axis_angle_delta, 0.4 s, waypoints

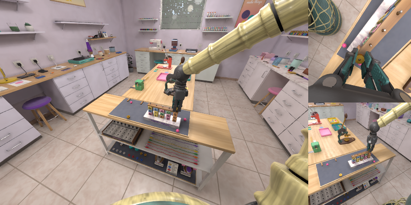R 616 -269 159, 0 0 -100, 98 -20 0, 21. Base. Head -12 36. Camera 136 -18 578, 79 -17 -59, -21 -98 0

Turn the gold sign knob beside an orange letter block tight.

position: -0.1 0.1 0.0; rotation: -0.05 0.01 -1.00 8.2; gripper: 3.6
